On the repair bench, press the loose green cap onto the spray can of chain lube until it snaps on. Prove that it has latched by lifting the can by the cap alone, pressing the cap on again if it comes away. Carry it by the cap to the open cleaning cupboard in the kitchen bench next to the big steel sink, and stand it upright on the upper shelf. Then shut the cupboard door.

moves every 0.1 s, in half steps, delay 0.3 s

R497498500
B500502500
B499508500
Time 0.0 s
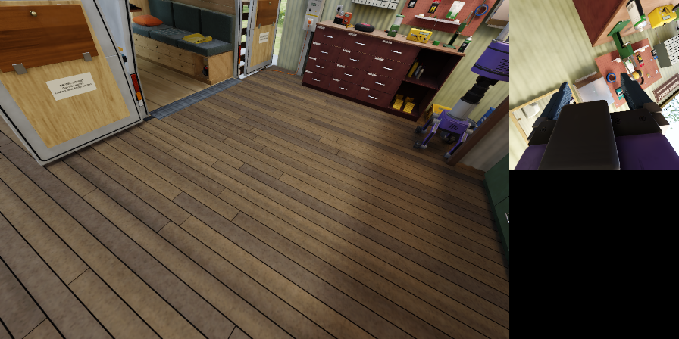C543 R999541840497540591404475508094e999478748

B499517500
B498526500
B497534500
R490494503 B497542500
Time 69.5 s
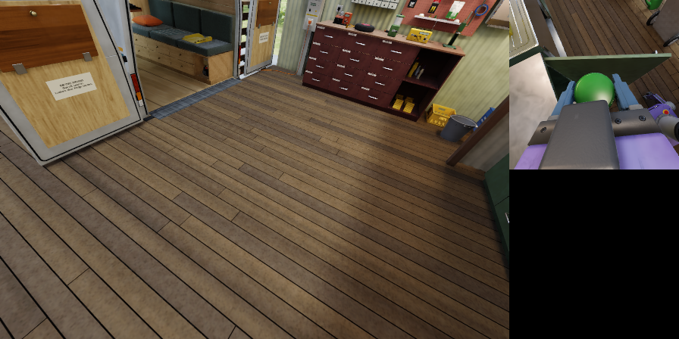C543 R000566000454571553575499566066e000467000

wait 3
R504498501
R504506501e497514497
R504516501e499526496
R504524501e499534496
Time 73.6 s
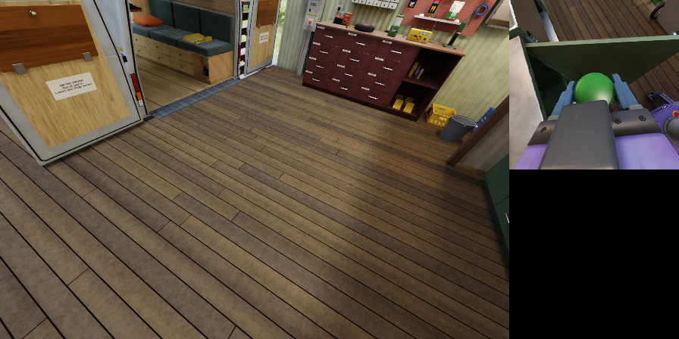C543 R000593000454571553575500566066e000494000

R504552501e497558495
R504548501e497552495
R504540501e499548496
R504536501e500546498
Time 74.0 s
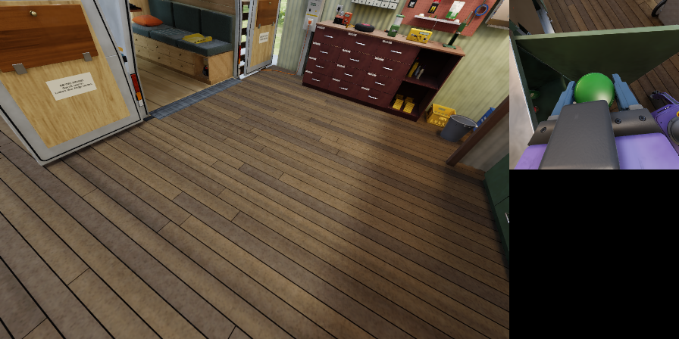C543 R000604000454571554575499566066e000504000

R504538501e498548498
R502542500e497548493
R502542500e499550496
R504538501e500548500
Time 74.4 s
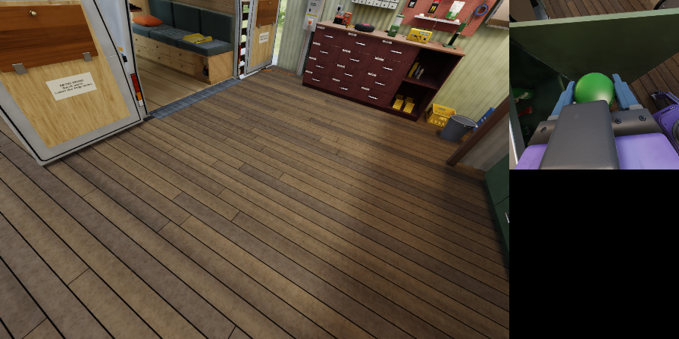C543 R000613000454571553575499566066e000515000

R504540501e498548498
R502540500e499548496
R502536500e498544498
R504524499e502534500
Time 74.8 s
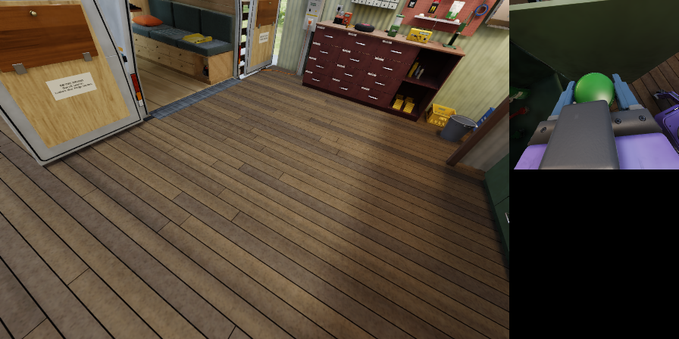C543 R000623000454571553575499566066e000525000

R504512501
hold
hold
hold
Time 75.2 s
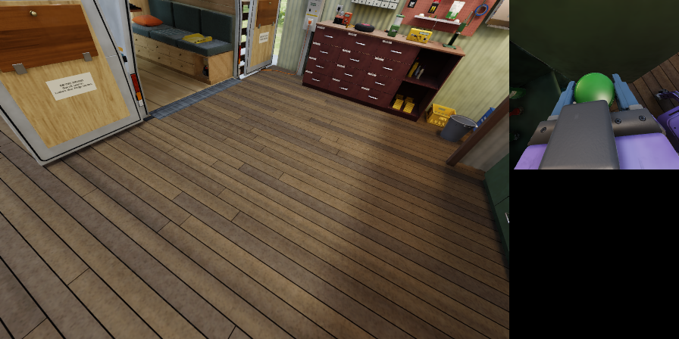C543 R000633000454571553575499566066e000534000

hold
hold
R504498499
R505498497500498500500
